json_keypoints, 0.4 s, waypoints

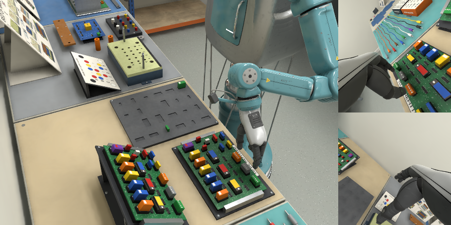R 468 70 392, 0 0 -100, 100 0 0, 96, tips 15 -12 123, 21 106 124, 4 106 125. L 339 471 66, 1 -6 -100, 0 -100 6, 34, tips 15 -18 124, 13 -90 126, 6 -44 74. Base. Camera 807 944 780, -32 -67 -67, -91 42 1
{"right": {"points": [467.8, 70.0, 511.7, 409.8, 70.0, 391.7, 525.8, 70.0, 391.7], "thumb": [15.0, -12.0, 123.1], "index": [21.2, 105.6, 124.3], "middle": [4.0, 106.3, 125.3]}, "left": {"points": [338.3, 479.1, 185.8, 339.3, 444.4, 67.7, 339.3, 498.4, 64.3], "thumb": [15.2, -17.6, 124.5], "index": [12.5, -89.7, 126.0], "middle": [6.1, -43.6, 74.2]}, "base": [0.0, 0.0, 0.000]}

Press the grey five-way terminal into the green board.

{"right": {"points": [467.4, 69.5, 511.8, 409.3, 69.5, 391.9, 525.3, 69.5, 391.8]}, "left": {"points": [301.2, 479.2, 245.3, 301.7, 446.4, 127.3, 301.8, 495.0, 123.8], "thumb": [15.3, -16.6, 124.4], "index": [15.4, -77.8, 125.7], "middle": [5.7, -43.7, 73.7]}, "base": [0.2, 0.1, -0.001]}
